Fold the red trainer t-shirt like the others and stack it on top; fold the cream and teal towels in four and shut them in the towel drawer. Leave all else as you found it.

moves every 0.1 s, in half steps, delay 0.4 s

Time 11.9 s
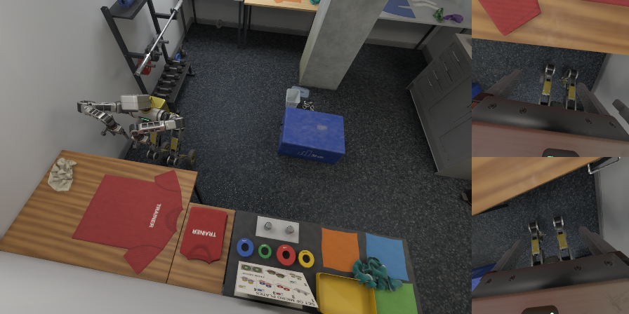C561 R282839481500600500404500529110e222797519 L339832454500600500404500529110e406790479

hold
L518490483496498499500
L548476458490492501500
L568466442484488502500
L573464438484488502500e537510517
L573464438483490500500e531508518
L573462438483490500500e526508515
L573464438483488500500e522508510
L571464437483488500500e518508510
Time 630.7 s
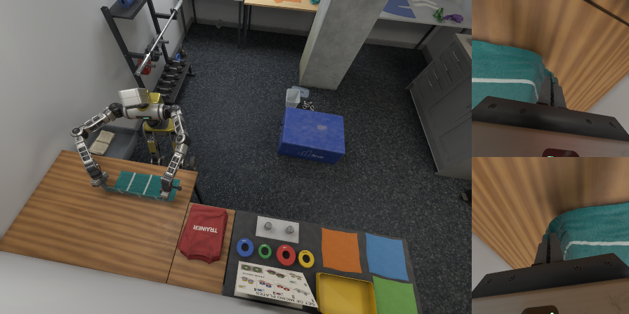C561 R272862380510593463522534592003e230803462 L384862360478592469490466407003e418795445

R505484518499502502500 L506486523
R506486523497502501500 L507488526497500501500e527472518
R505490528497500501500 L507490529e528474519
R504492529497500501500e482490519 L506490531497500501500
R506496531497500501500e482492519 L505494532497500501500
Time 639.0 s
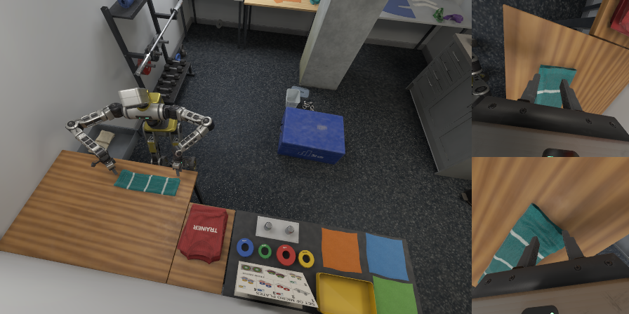C561 R275864416503598480428516567046e220798473 L401857411491593464486463408040e457792480

R502514489502472504500
R501514491503472502500
R501512491503470502500
R501514491502470504500
R503518492502472504500
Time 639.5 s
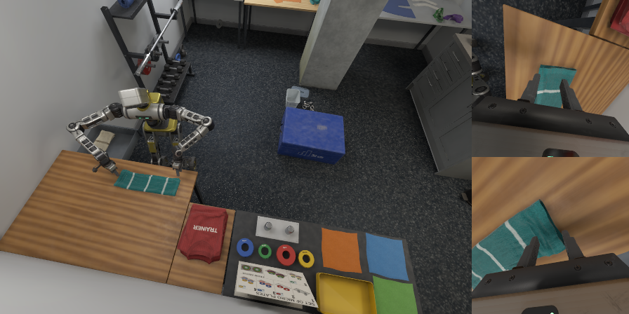C561 R276867413504599484411511545046e222800470 L401857411491593464486463408040e457792480

R501522496503484502500
R499526497
R501530498e502504497
R500532500
R500532500
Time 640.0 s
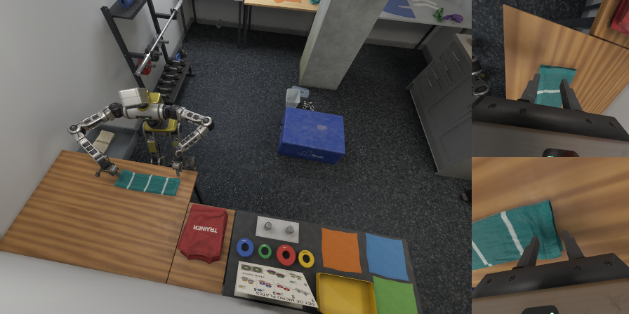C561 R277872410505599489402507518046e225802467 L401857411491593464486463408040e457792480

R500530500
R500518500
R500506500
hold
hold
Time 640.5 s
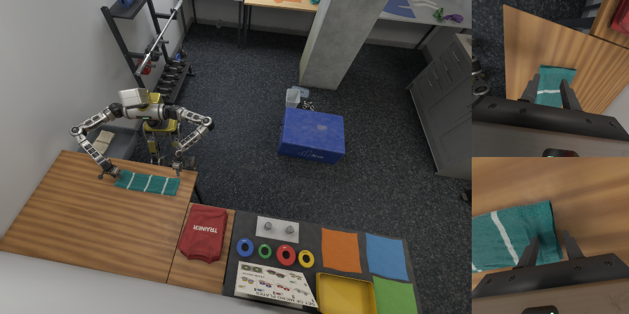C561 R276880410505599489402507518046e226804466 L401857411491593464486463408040e457792480

hold
R500502500
R500504500
hold
R500502500
R500504500
R501506498
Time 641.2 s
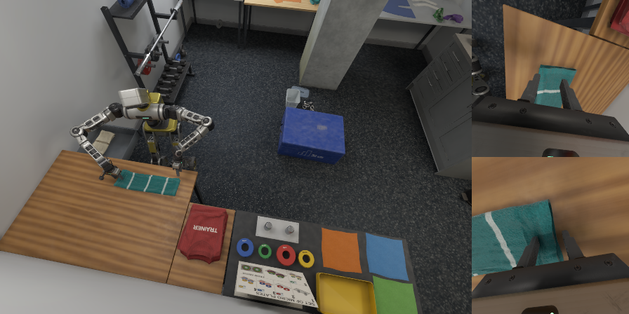C561 R276882410505599489402507518046e227805466 L401857411491593464486463408040e457792480

R501506498
R500504500
R500504500
R500506500499500502495
R501506498
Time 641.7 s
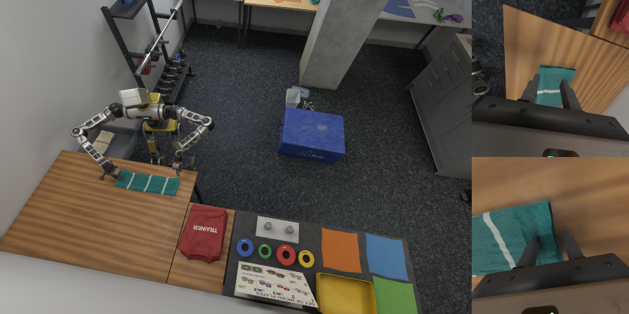C561 R277883410505599489402507518046e227805465 L401857411491593464486463408040e457792480

R503506499500500500495
hold
R503506499502500501496
hold
R503506499500500500495
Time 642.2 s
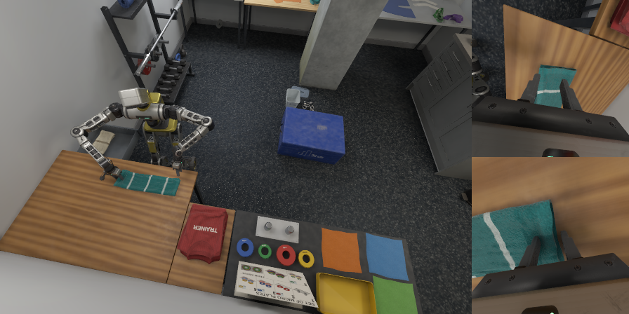C561 R277884410505599488402507518036e227806465 L401857411491593464486463408040e457792480

R504506501500500500500
R504506501502500501496
R504506501
R504506501500500500495
R504506501
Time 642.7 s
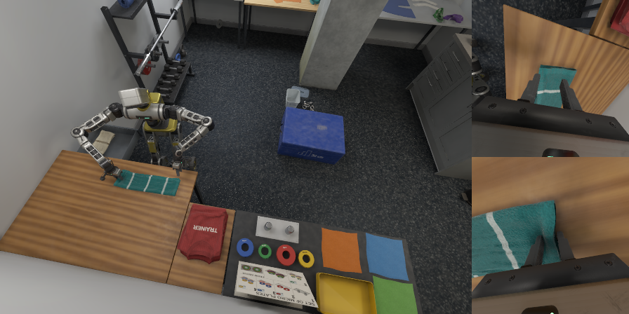C561 R278884410505599488402507517027e227806465 L401857411491593464486463408040e457792480

R504506501502500501496
R504506501
R504506501500500500496
R504506501500500500500
R504506501502500501496
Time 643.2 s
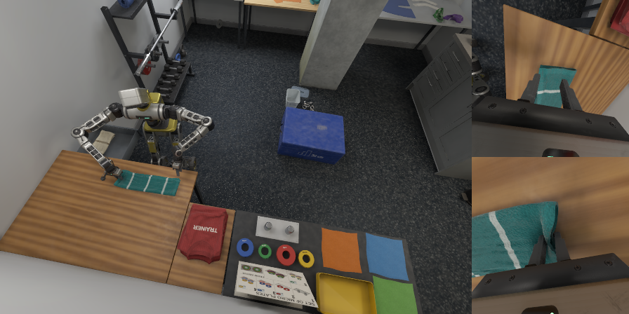C561 R279883409506599488402508517014e228806464 L401857411491593464486463408040e457792480

R504506501
R504506501
R504506501
R506506499
R504506501
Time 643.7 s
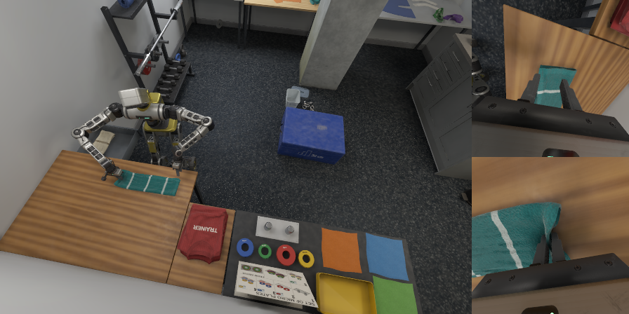C561 R280883409505599489402507517007e229806463 L401857411491593464486463408040e457792480

hold
R502508501500500500500
hold
hold
hold
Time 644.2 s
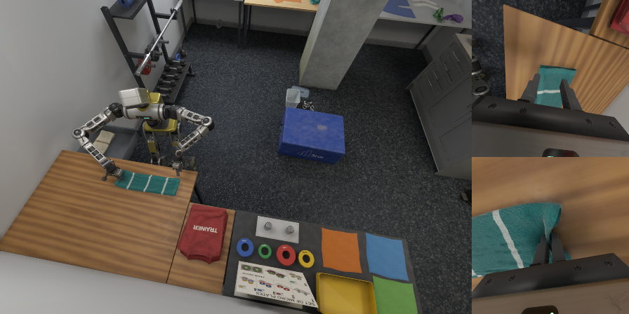C561 R281884409505599489402507517007e230806463 L401857411491593464486463408040e457792480

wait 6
R502492501499500497500
R505482503498500492500
R505476503498500489500
R503474502498500492500
R502472501498500492500
R500472500500500493500
R500474500499500494500
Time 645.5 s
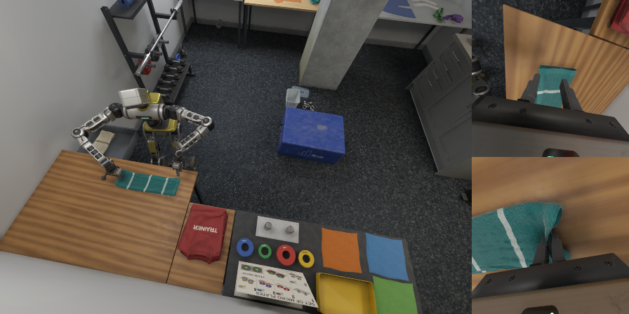C561 R282881409509599488402511517007e228805464 L401857411491593464486463408040e457792480

R500474500499500494500
R500472500498500492500
R500474500
R500486500499500497500
R500496500
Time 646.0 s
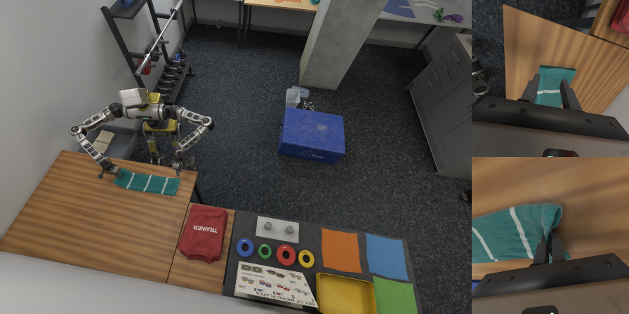C561 R282874410515598487403517517007e225804467 L401857411491593464486463408040e457792480

hold
hold
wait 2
R497484501499500497500
R496468499
R493462500499500497500
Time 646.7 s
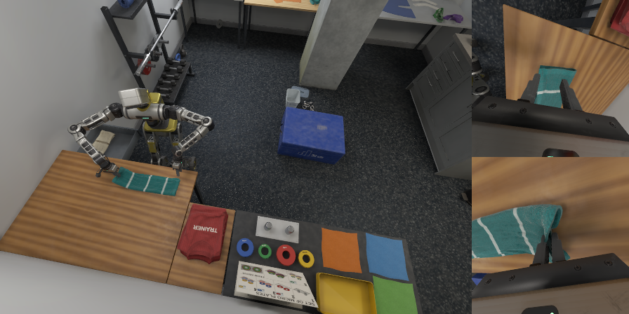C561 R282869410518597486404520517007e224802469 L401857411491593464486463408040e457792480

R493464500501500496500
R493464500501500496500
R494464498499500497500
R493464500
R492466502499500502500
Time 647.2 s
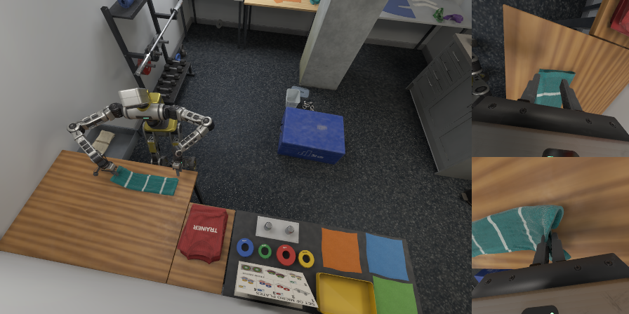C561 R281863410520597486404522517007e222801470 L401857411491593464486463408040e457792480

R492468502501500503500
R492468502502500504500
R490468501
R492468502499500504500e501478503
R492468502499500504500
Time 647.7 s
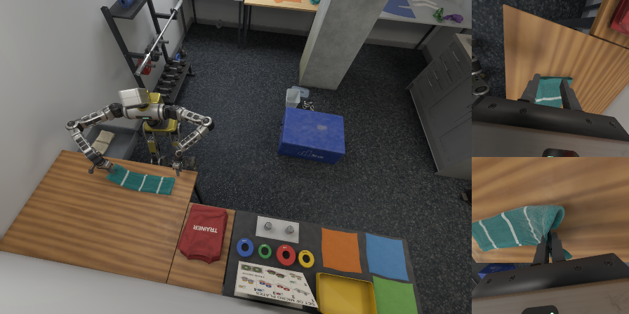C561 R279853410521597486404523517007e221797473 L401857411491593464486463408040e457792480

R492468502
R490468501502500504500
R490468501
R492466502501500506500
R487464501502500508500
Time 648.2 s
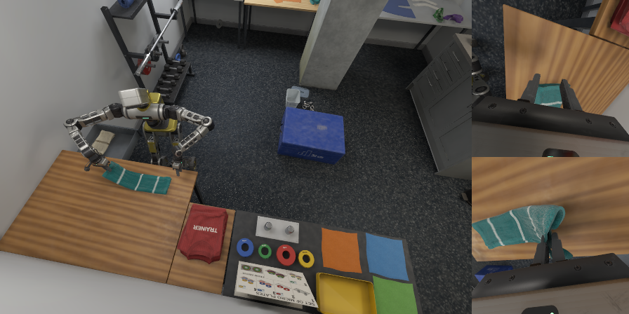C561 R276844410517597486403520517007e221793473 L401857411491593464486463408040e457792480

R486462503501500510500
R486462503501500510500
R489464502502500511500
R489466502503500509500
R492470502502500508500
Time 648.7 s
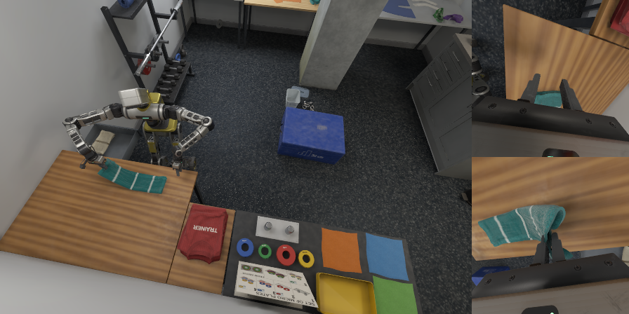C561 R273836410512598488402514517007e221790473 L401857411491593464486463408040e457792480

R492472502501500510500
R492474502502500511500
R494478501502500508500
R497486501501500506500
hold
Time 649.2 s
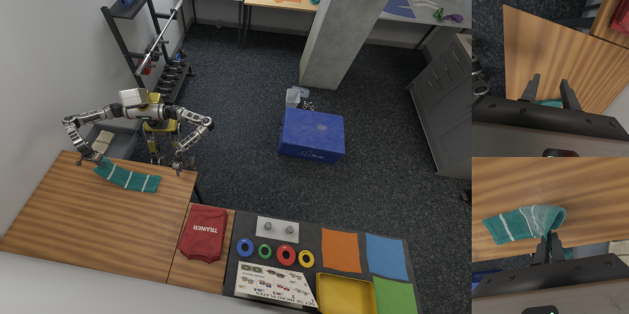C561 R271826411504599489402506517007e223786472 L401857411491593464486463408040e457792480

hold
hold
hold
hold
R501502498
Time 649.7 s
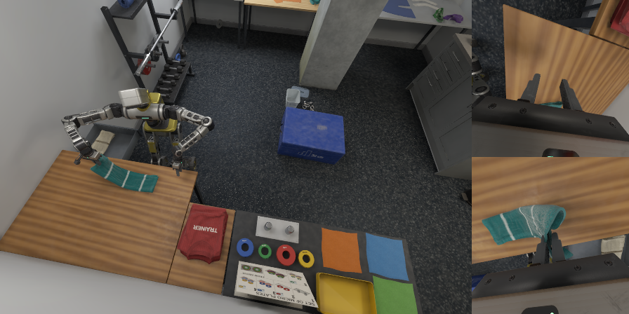C561 R269822411498599490401500517007e225783471 L401857411491593464486463408040e457792480

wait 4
R486500503
R472500505
R464498507
R465498505
R465498505
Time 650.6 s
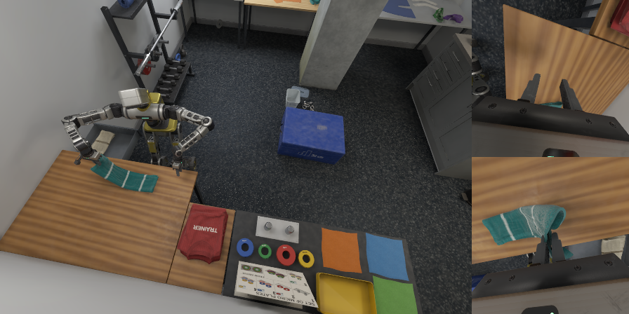C561 R269823411498599490401500517007e225783471 L401857411491593464486463408040e457792480

R467500507
R467500507
R467500507e487500520
R465500505e487502520
R468498505e489504517
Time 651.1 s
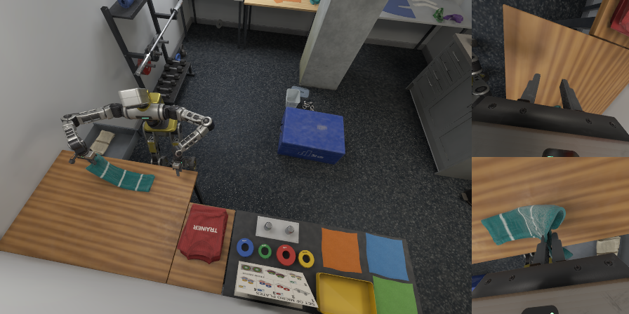C561 R260823413498599490401500517007e221785475 L401857411491593464486463408040e457792480

R481500504e493504510
Re498496506
R500500500
hold
hold
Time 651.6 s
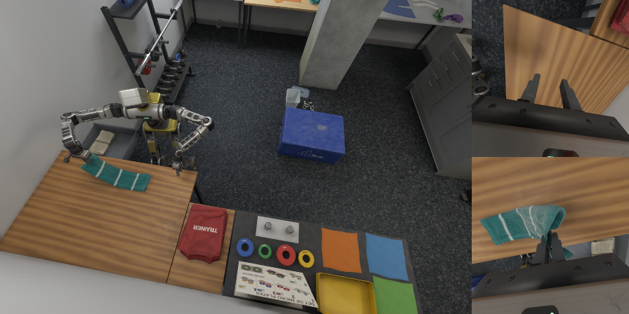C561 R251822414498599490401500517007e217786481 L401857411491593464486463408040e457792480

hold
hold
hold
R516506498501500503500
R531512497500500507500
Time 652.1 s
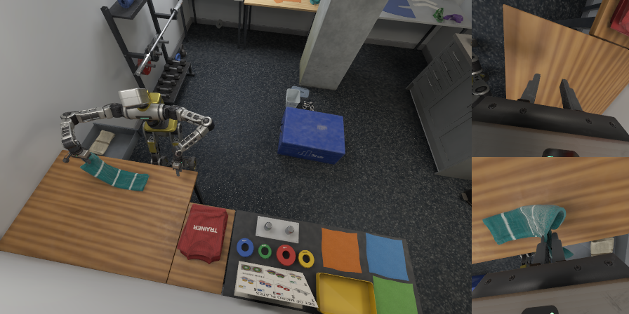C561 R251823414498599490401500517007e217785481 L401857411491593464486463408040e457793480

R538514494502500508500
R538514494502500508500
R537514496502500508500
R537514496502500508500
R535514495500500507500
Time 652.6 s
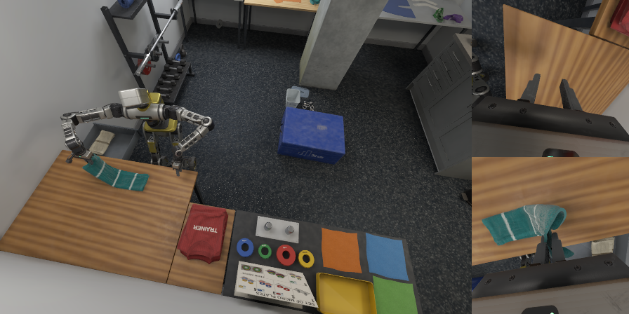C561 R257825414494599490402496517007e220785477 L401857411491593464486463408040e457793480

R535514495500500507500
R535516495502498508500
R535518495502498508500
R532520495502500508500
R529520496502500508500
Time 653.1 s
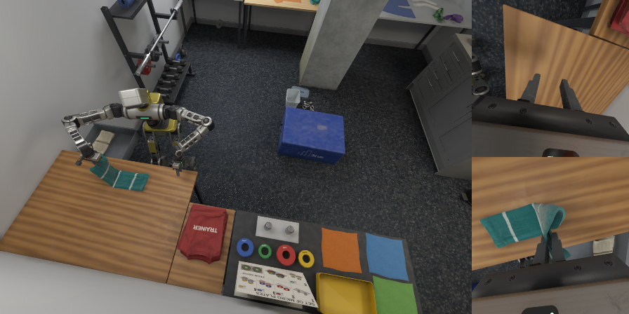C561 R266828412487599491402489517007e226783470 L401857411491593464486463408040e457793480

R529520496500500507500
R531522494500500507500
R531522494502500508500
R531520494502500508500
R532520495502500508500
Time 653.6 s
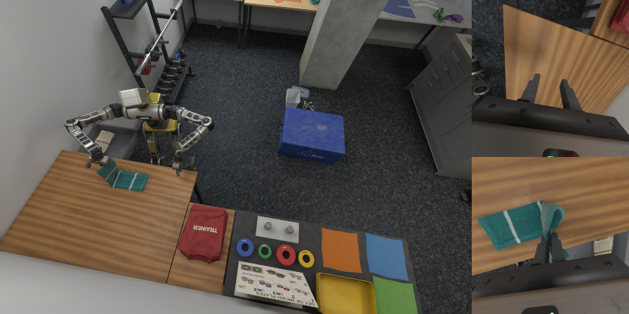C561 R275834411480598493403481517007e233783463 L401857411491593464486463408040e457793480

R532520495502500508500
R531520494502500508500
R529522496500500507500
R529522496500500507500
R528522495502500508500
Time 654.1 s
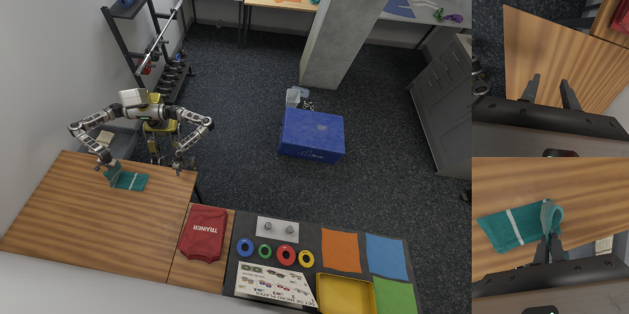C561 R283839410473596494405474516007e240784457 L401857411491593464486463408040e457793480

R528524495502500508500
R528526495500500507500
R528524495501500506500
R528524495503500507500
R528524497502500508500
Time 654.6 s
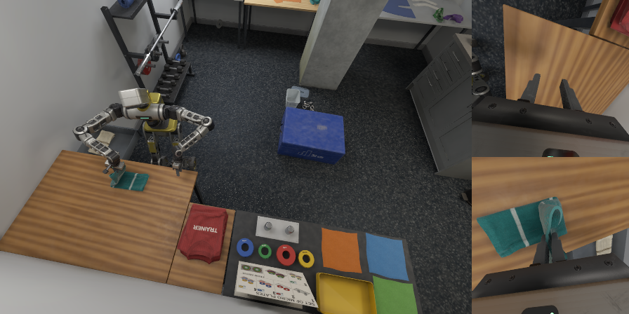C561 R291845408466594495407467516007e249786451 L401857411491593464486463408040e457793480

R528524497500500507500
R528524495500500507500
R528526495500500507500
R528524495502500508500
R528524495502500508500
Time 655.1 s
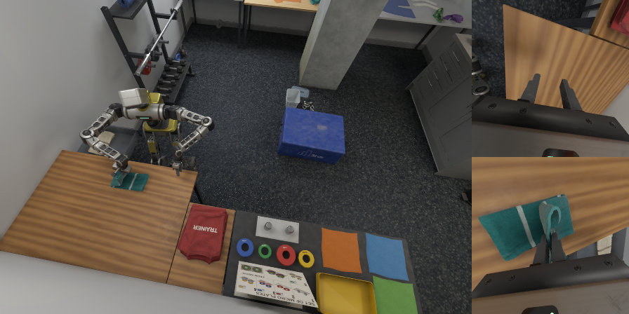C561 R299852407459591496410460516007e259789447 L401857411491593464486463408040e457793480

R529526496501498506500
R529528496501498506500
R527528496500500507500
R528528495500500507500
R528528495501500506500
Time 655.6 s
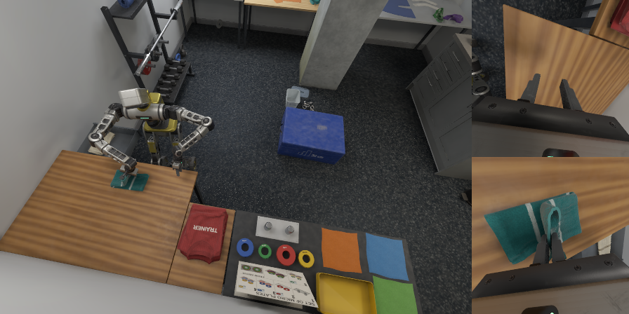C561 R307859405453588497413454515007e273794443 L401857411491593464486463408040e457793480

R529528496501500506500
R529528496502500508500
R527526496500500507500
R516516498
hold
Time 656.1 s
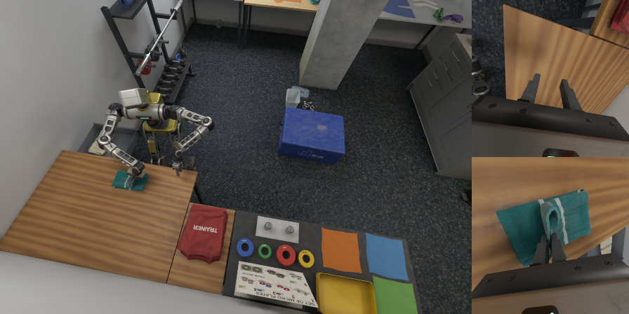C561 R314866404448586498415449515007e283799443 L401857411491593464486463408040e457793480

hold
hold
R501500498502500501500
hold
hold
